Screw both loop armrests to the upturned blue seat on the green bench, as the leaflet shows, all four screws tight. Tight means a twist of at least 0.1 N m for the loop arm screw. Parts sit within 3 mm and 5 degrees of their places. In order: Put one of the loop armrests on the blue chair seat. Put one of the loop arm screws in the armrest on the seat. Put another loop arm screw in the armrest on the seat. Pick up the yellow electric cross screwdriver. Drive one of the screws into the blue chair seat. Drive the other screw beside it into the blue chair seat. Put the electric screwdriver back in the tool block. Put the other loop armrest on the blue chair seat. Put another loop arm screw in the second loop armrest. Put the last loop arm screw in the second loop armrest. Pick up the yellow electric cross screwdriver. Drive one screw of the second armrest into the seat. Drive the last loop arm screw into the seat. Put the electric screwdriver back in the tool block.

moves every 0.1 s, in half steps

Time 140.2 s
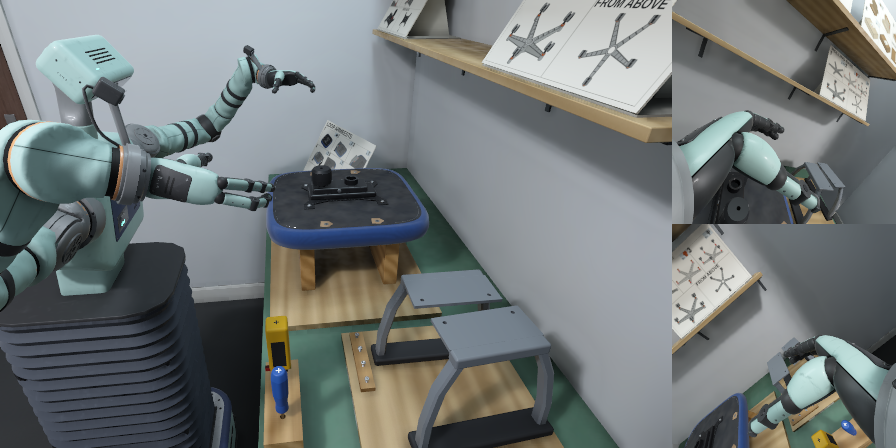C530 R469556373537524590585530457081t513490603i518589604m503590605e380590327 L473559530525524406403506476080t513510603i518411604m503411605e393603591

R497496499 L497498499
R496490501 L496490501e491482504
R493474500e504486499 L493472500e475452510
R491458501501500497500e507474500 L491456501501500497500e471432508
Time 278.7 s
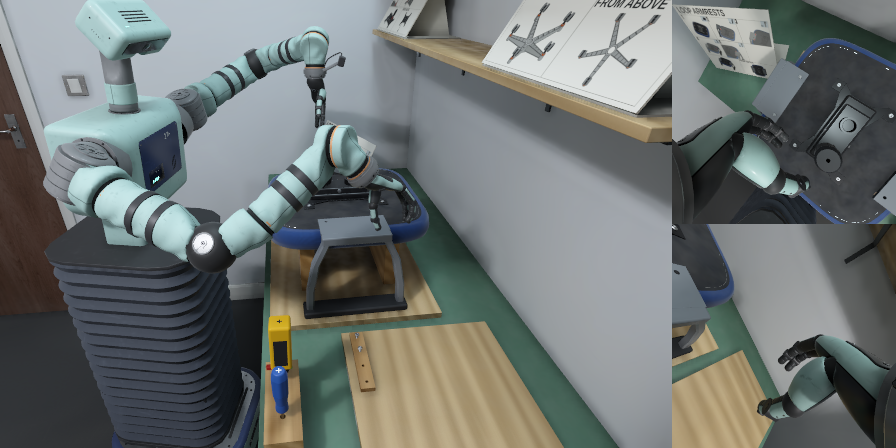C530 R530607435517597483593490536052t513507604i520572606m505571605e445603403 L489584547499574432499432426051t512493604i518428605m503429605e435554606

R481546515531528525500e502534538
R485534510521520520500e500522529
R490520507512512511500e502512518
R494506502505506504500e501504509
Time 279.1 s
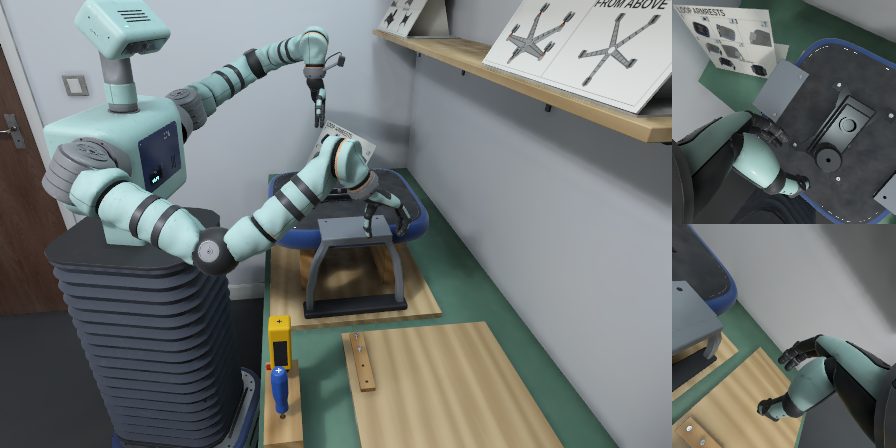C530 R527616438500600500598500520052t513507604i520572606m505571605e445609409 L489584547499574432499432426051t512493604i518428605m503429605e435554606

R496500498
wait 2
Rt500499500i500501500m500501500
Rt500493500i500506500m500507500
Rt500488500i500512500m500513500
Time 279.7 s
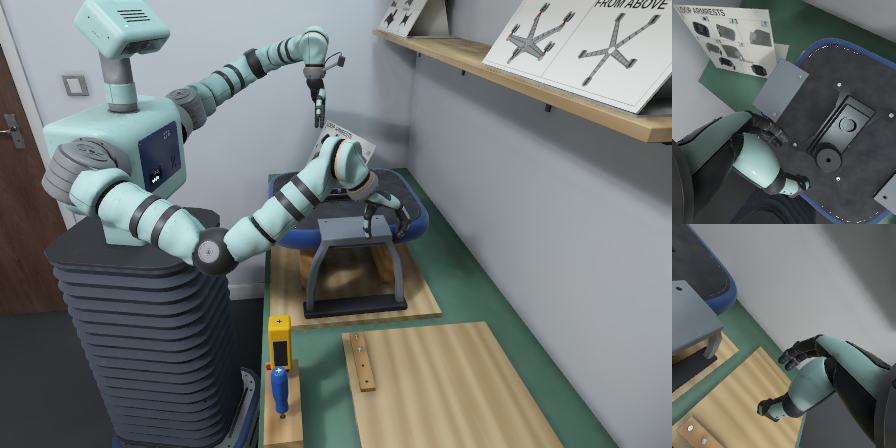C530 R527616438500600500598500519053t513507605i520572606m505572605e445609410 L489584547499574432499432426051t512493604i518428605m503429605e435554606

Rt500484499i500515499m500517500
Rm500512500
Ri500506499
hold
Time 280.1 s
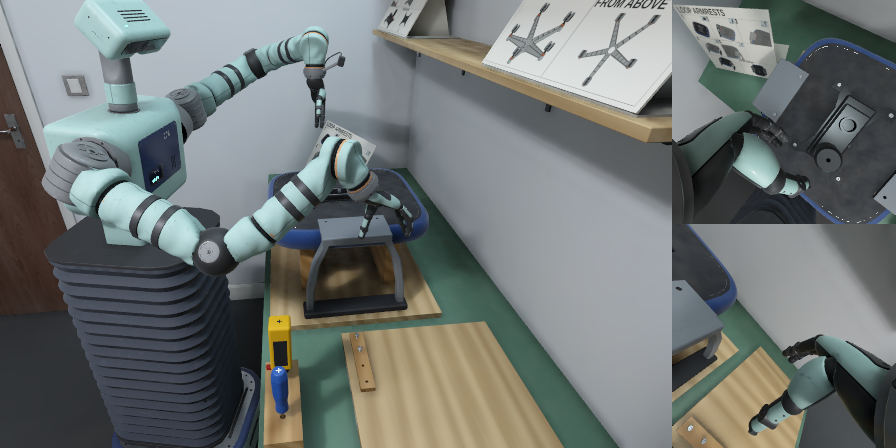C530 R527616438500600500598500519081t513490603i520588605m505589605e445609410 L489584547499574432499432426051t512493604i518428605m503429605e435554606

hold
hold
R484516499t500504501i500499500m500499500
R472538498t500511501i500493501m500494500
R465556495500498500500t500515501i500488500m500488500
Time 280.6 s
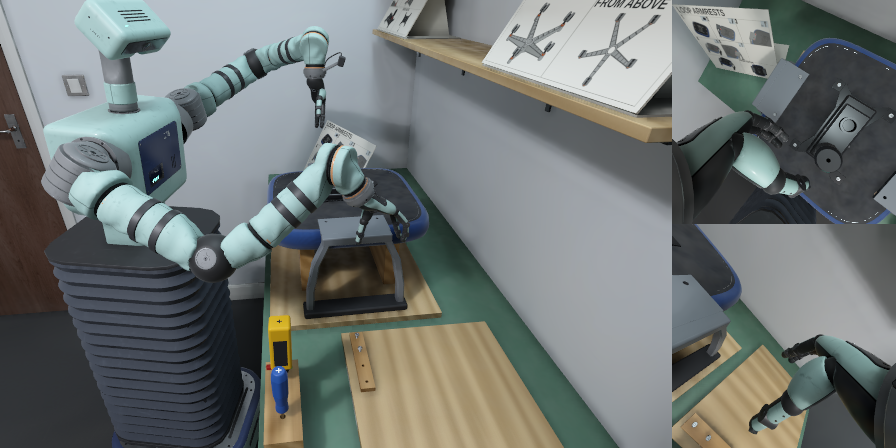C530 R525619438500600500598500519081t513492604i520586605m505589605e443614408 L489584547499574432499432426051t512493604i518428605m503429605e435554606

R459572494t500513500m500488500
R462582494501500502500t500511500m500488500
R469588497t500512500i500495499m500488500
R476592497t500514500i500490500m500488500
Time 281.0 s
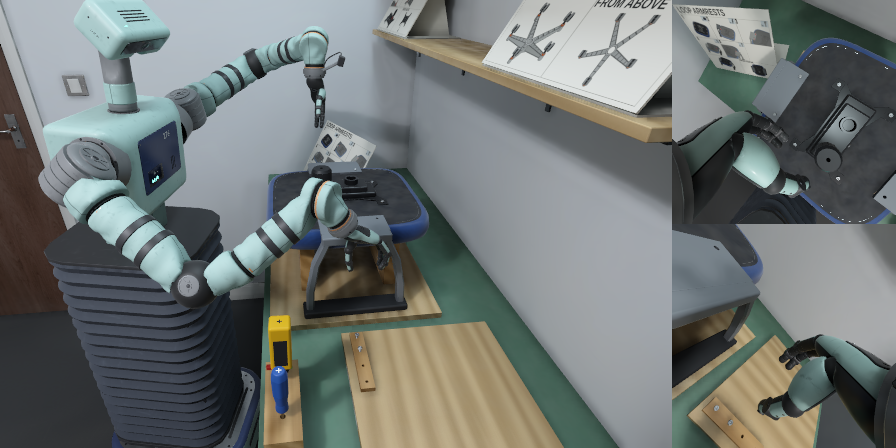C530 R516639437500600500598500520051t513509605i520574605m505572605e433626405 L489584547499574432499432426051t512493604i518428605m503429605e435554606

R482594498t500513500i500488500m500488500
R487594499i500488500m500488500
R492592498t500503500i500490500m500495500
R493586497t500502500i500495500m500495500
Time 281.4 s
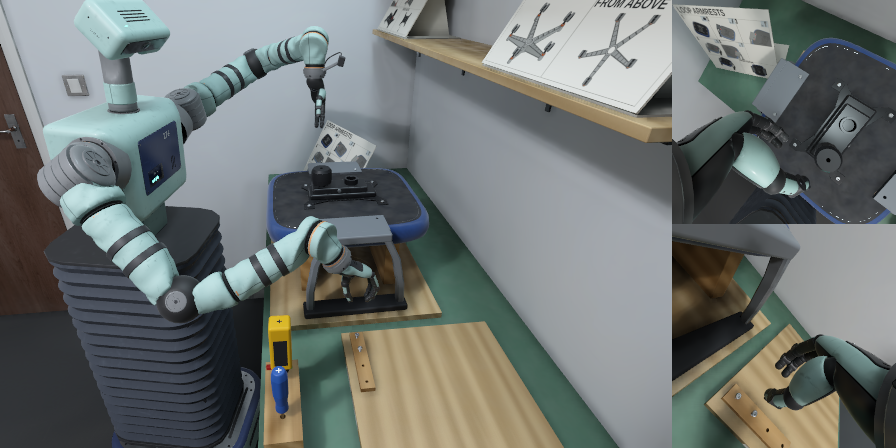C530 R514661437499600500598501520026t513521605i520560605m505559606e425635405 L489584547499574432499432426051t512493604i518428605m503429605e435554606

R496574498i500499500
R497556499t501508498i500498499m500495498
R497536499t500502499m500498499
R497518499t500499500i500498500m501500500
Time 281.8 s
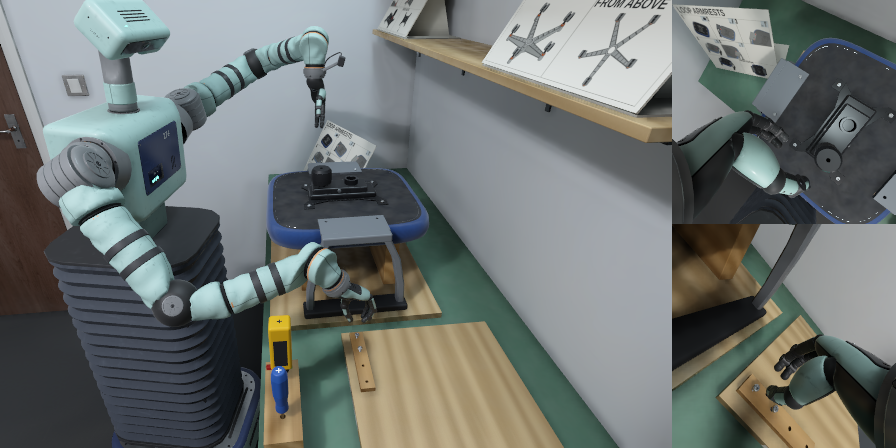C530 R514674437500600500598500520017t513526604i520557605m505555604e422638407 L489584547499574432499432426051t512493604i518428605m503429605e435554606

Rm500501501
hold
hold
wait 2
R499514498
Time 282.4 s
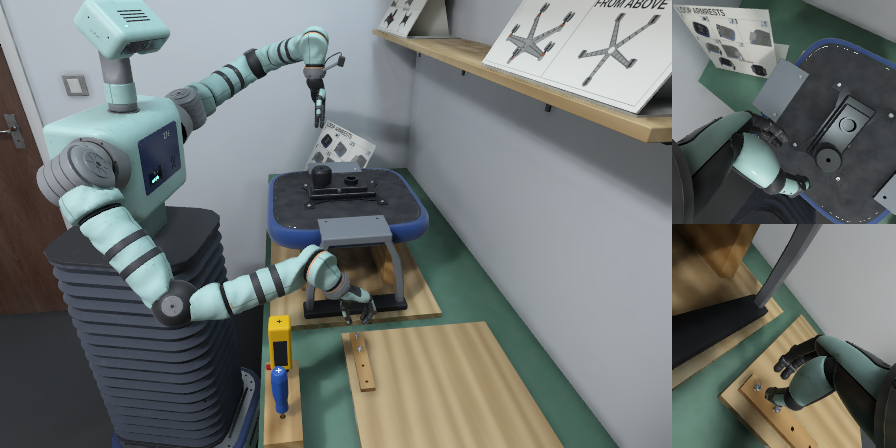C530 R514675437500600500598500520021t513523604i520556605m505556605e422638407 L489584547499574432499432426051t512493604i518428605m503429605e435554606

R500530500
R498528501
R497522499
R496520498
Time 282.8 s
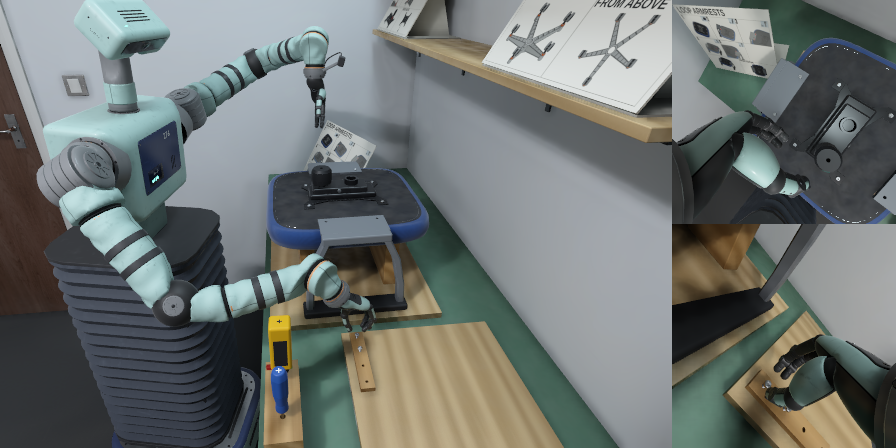C530 R514682437500600500598500520021t513523604i520556605m505556605e422639408 L489584547499574432499432426051t512493604i518428605m503429605e435554606

R497518499
R497516499
R497510499
R499508498
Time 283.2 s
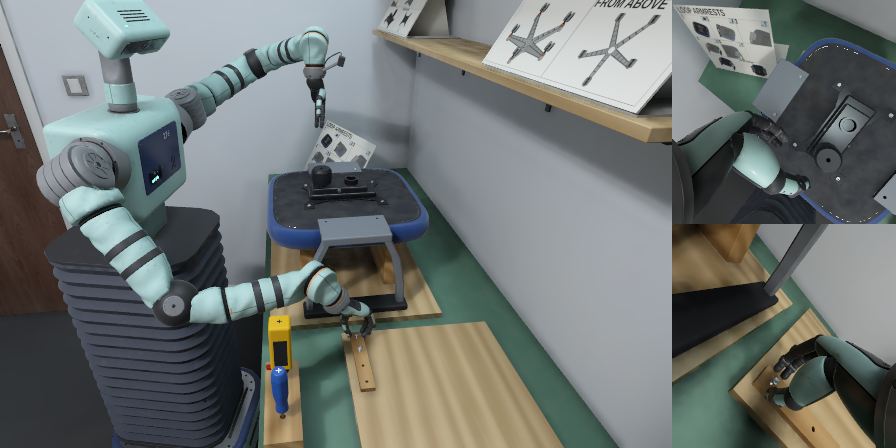C530 R514686437500600500598500520021t513523604i520556605m505556605e421639409 L489584547499574432499432426051t512493604i518428605m503429605e435554606

R499506498
R497502499
hold
hold
R497494499t500505500i500496500m500495500
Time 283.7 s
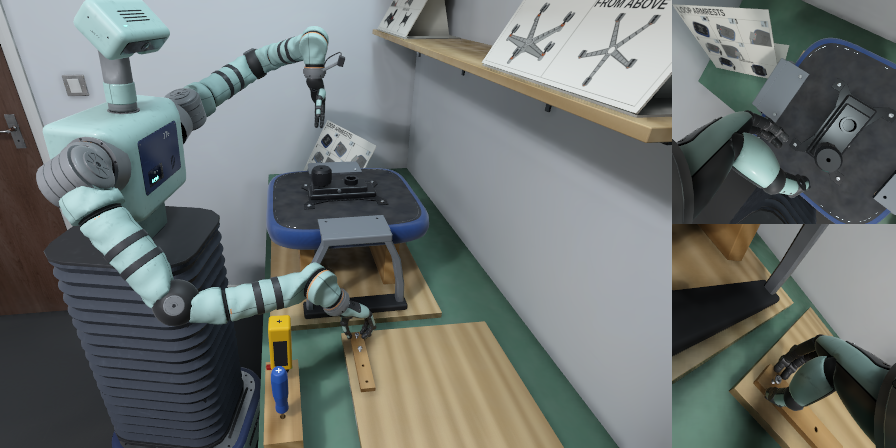C530 R514687437500600500598500520021t513523604i520556605m505556605e421639409 L489584547499574432499432426051t512493604i518428605m503429605e435554606

R497492499
R497492499t500505500i500495500m500495500
Rt500504500i500495500m500496500
Rt500502500i500499500m500499500
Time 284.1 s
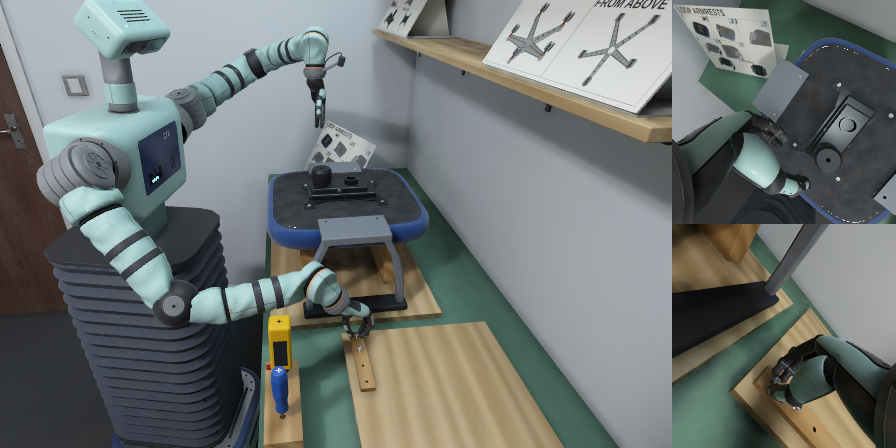C530 R514686437500600500598500520011t513527604i520551605m505551605e421639409 L489584547499574432499432426051t512493604i518428605m503429605e435554606

Rt500506498i499497499m500497499
Rt500500499i500499500m500499500
Rt500503499i500498499m500498499
Rt500504499i500497499m500497499
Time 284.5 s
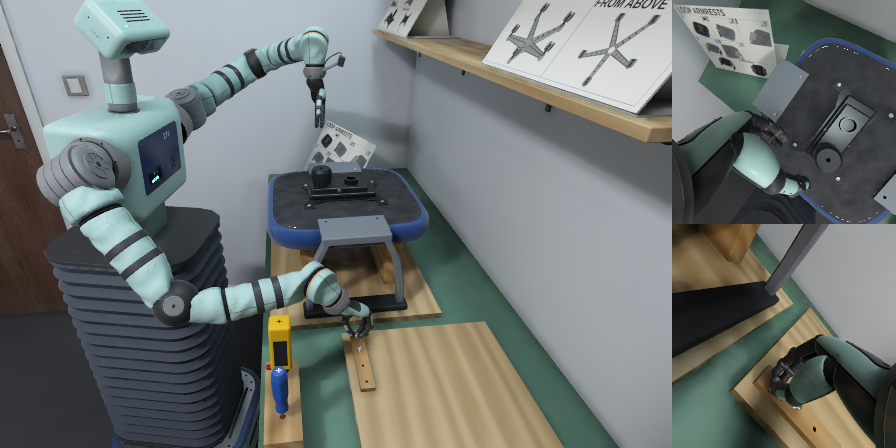C530 R514686437500600500598500520007t513530604i520549605m505549605e421639409 L489584547499574432499432426051t512493604i518428605m503429605e435554606

Rt501505499
hold
hold
R497492499t500504499
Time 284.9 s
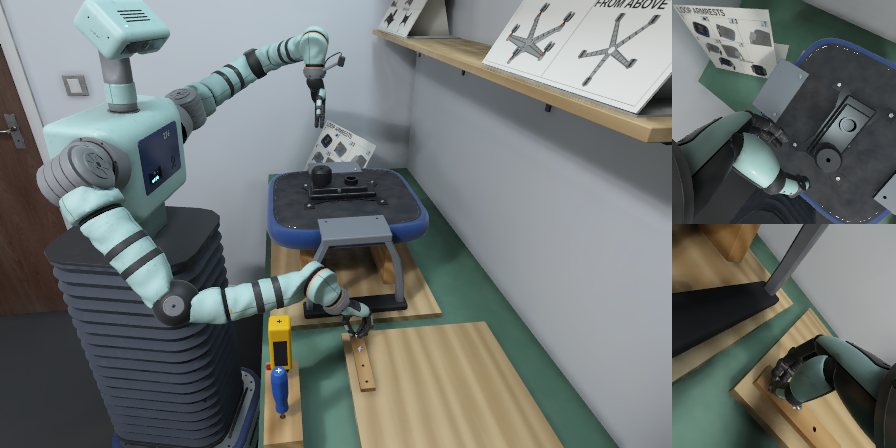C530 R514686437500600500598500520004t513531604i520548605m505548605e421639409 L489584547499574432499432426051t512493604i518428605m503429605e435554606

R497486499
R499482498
R499480498
R497478499
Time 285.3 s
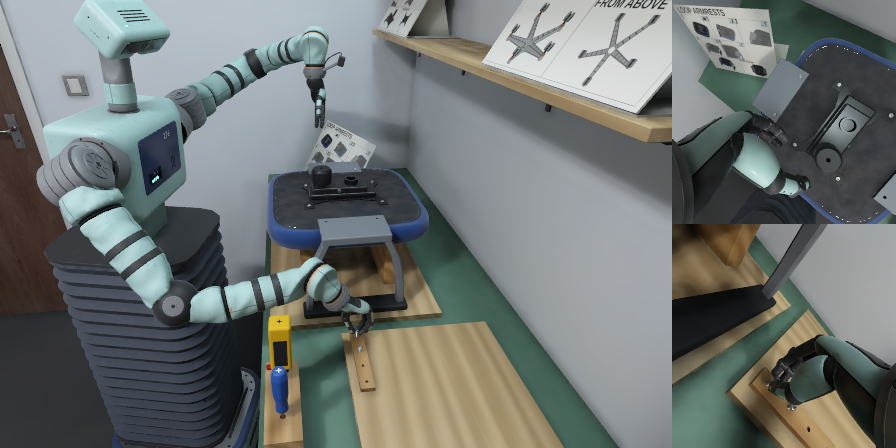C530 R514683437500600500598500520004t513531604i520548605m505548605e421639408 L489584547499574432499432426051t512493604i518428605m503429605e435554606

R497476499
R499476498
R499478498
R497484499
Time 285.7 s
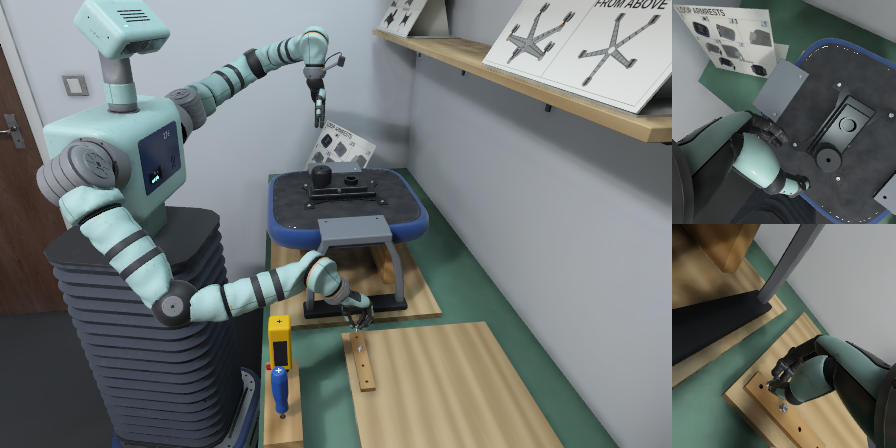C530 R514679437500600500598500520004t513531604i520548605m505548605e422638408 L489584547499574432499432426051t512493604i518428605m503429605e435554606

hold
hold
R502476506500496500500
R504452517500490500500
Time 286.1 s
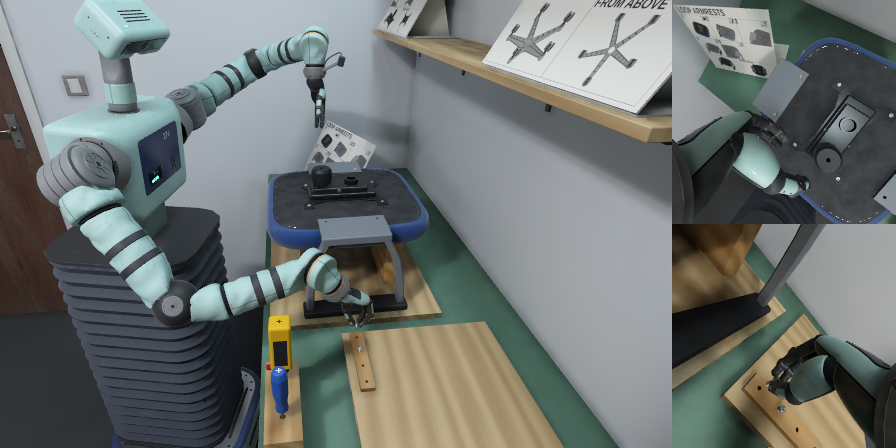C530 R514676438500600500598500521004t513531604i520548605m505548605e422638407 L489584547499574432499432426051t512493604i518428605m503429605e435554606

R505432525500488500500
R506420530500486500500
R508412536500484500500
R508408540500482500500
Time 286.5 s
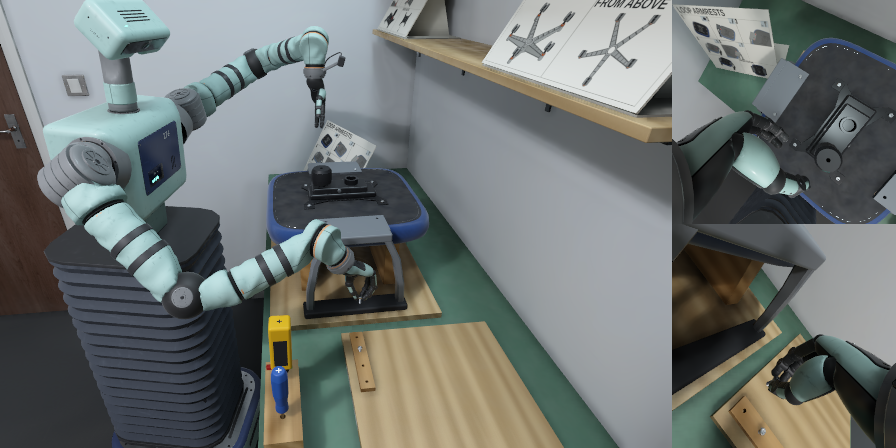C530 R516660444500600500595500531004t513531604i520548605m505548605e428633408 L489584547499574432499432426051t512493604i518428605m503429605e435554606

R511408544500482500500
R512412545500482500500
R512414550500482500500
R514416556501482502500
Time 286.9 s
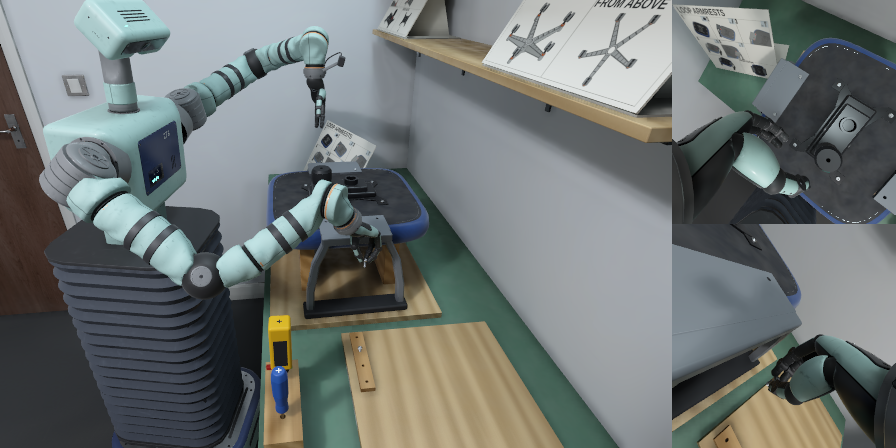C530 R518643453500600499590500543004t513531604i520548605m505548605e438623413 L489584547499574432499432426051t512493604i518428605m503429605e435554606

R515422560503482501500
R516428566502482499500
R518440575499480498500
R518454580500478500500
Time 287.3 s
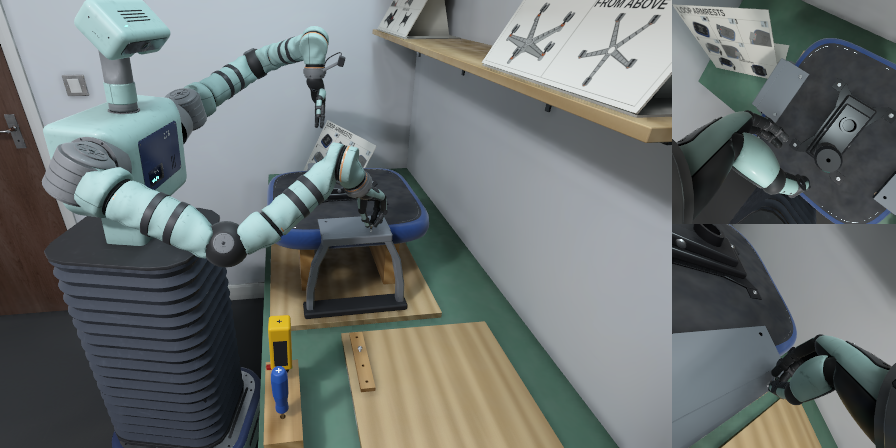C530 R523625470500600499582501557004t513531604i520548605m505548605e447611423 L489584547499574432499432426051t512493604i518428605m503429605e435554606

R517476578502482499500e527446550
R517498571501484497500t499504499e517456546
R513508551501488497500
R507510534502492499500
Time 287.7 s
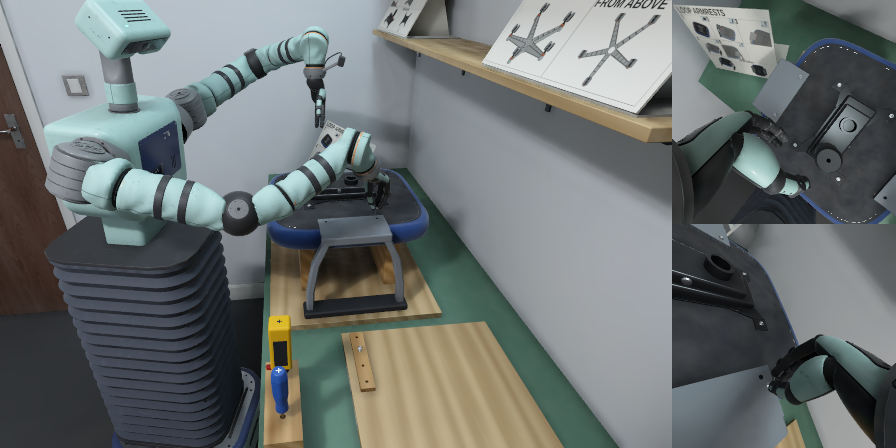C530 R527623485500600499574501567004t513531604i520548605m505548605e452601433 L489584547499574432499432426051t512493604i518428605m503429605e435554606

R501508516
hold
hold
hold
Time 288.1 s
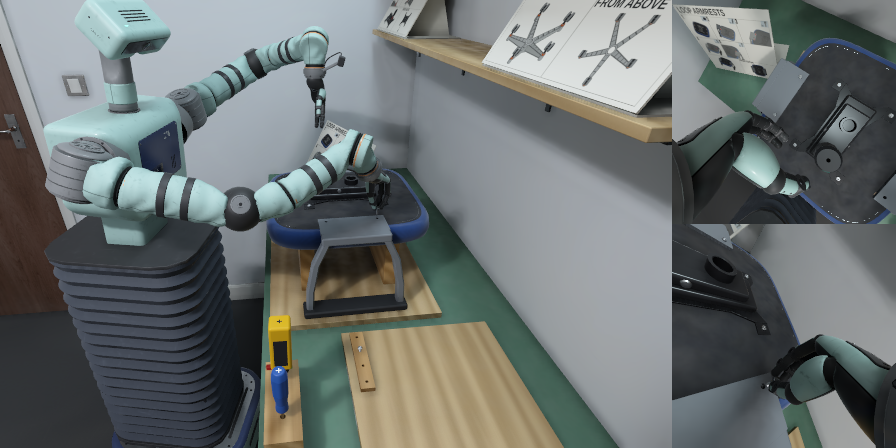C530 R528625489500600500573500568004t513531604i520548605m505548605e452600435 L489584547499574432499432426051t512493604i518428605m503429605e435554606

hold
R496502498
R496508498
R497508499
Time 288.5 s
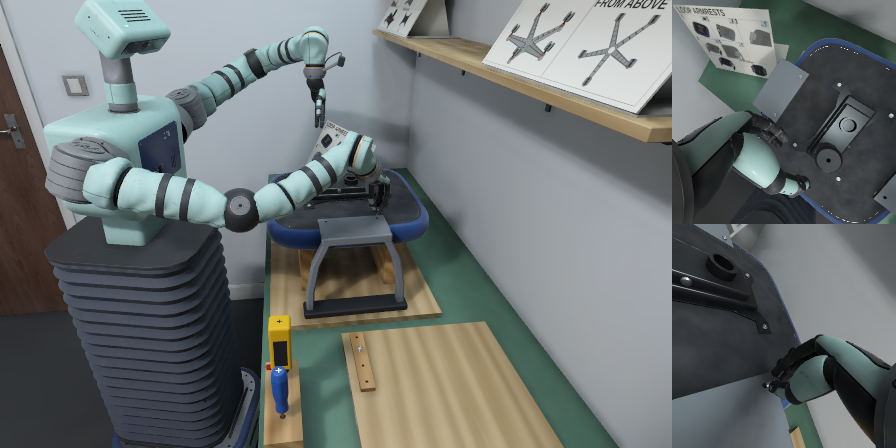C530 R528626489500600500573500568004t513531604i520548605m505548605e451601435 L489584547499574432499432426051t512493604i518428605m503429605e435554606

R497506499
R497504499
R499502498
R499502498
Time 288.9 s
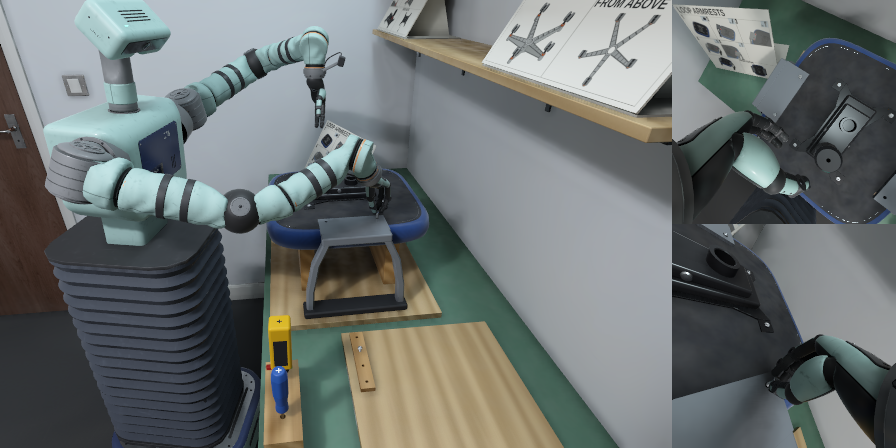C530 R528628489500600500573500568004t513531604i520548605m505548605e451602436 L489584547499574432499432426051t512493604i518428605m503429605e435554606

R499502498
hold
hold
hold
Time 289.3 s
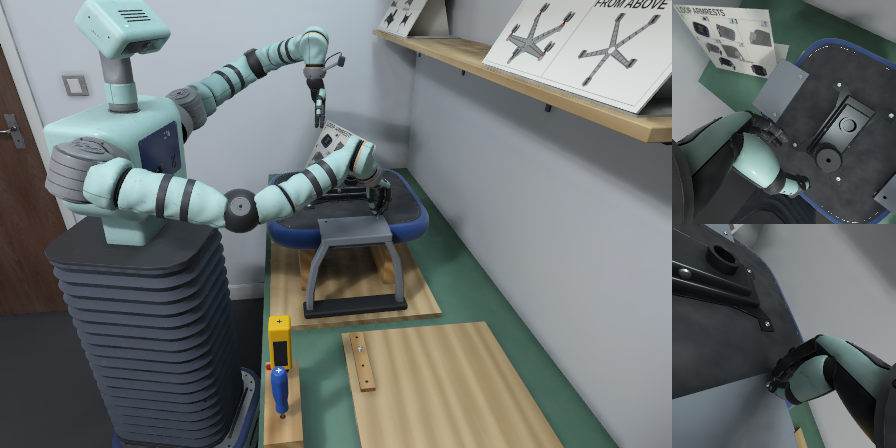C530 R529629489500600500573500568004t513531604i520548605m505548605e451602436 L489584547499574432499432426051t512493604i518428605m503429605e435554606

hold
hold
R495496496
hold
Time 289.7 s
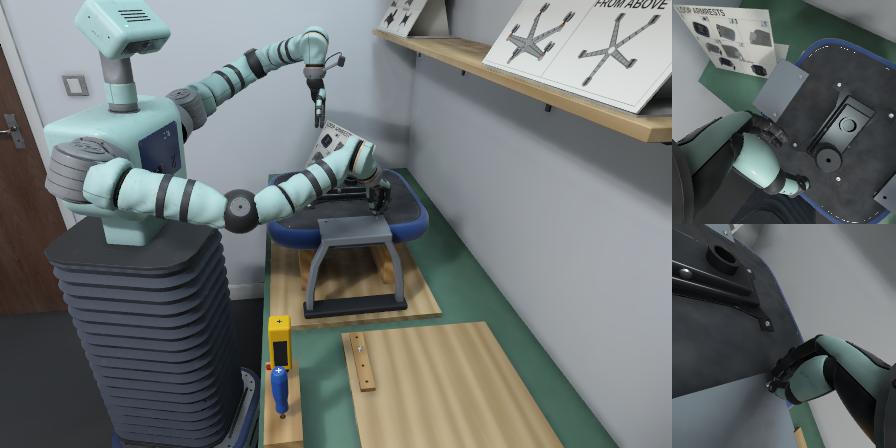C530 R528629489500600500573500568004t513531604i520548605m505548605e451602436 L489584547499574432499432426051t512493604i518428605m503429605e435554606

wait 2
R498496497
R498498497
R498500497
R498500497
Rm500497498
